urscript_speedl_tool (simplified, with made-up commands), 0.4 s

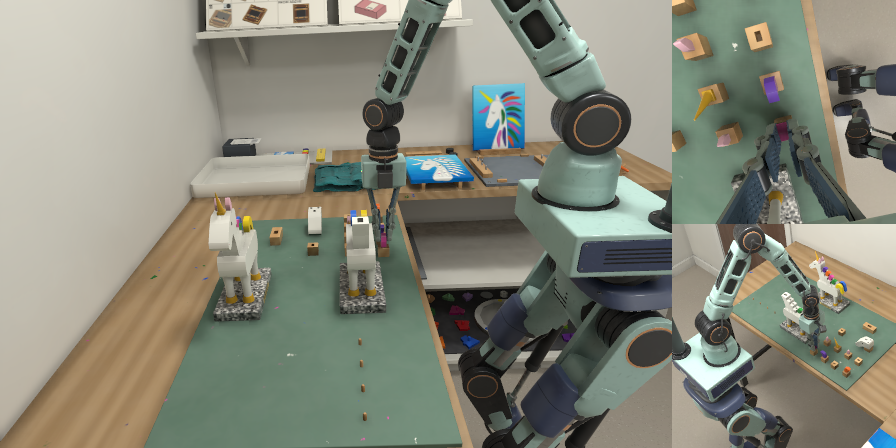R 91 479 982, 0 100 1, 100 0 0, 12. Base. Camera 547, -2 42 91, 100 4 0

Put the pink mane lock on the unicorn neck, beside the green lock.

speedl(in_tool([0.000, 0.000, -0.010, 0.00, 0.00, 0.00]), a=5)
rq_move(241)
set_base([0.000, 0.000, 0.000])
